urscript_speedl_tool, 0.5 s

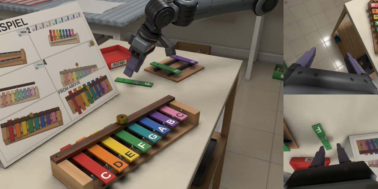R -23 418 964, -38 92 12, -41 -5 -91, 39. L 362 310 450, -39 91 -17, -49 -5 87, 94. Base. Camera 474, 1 47 88, 100 -2 0

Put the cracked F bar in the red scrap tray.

speedl(in_tool([-0.004, -0.030, 0.018, 0.00, -0.05, -0.20]), a=5) # right
rq_move(148) # right
speedl(in_tool([0.000, 0.000, 0.000, 0.00, 0.00, 0.00]), a=5) # left
rq_move(0) # left
set_base([0.000, 0.000, 0.000])
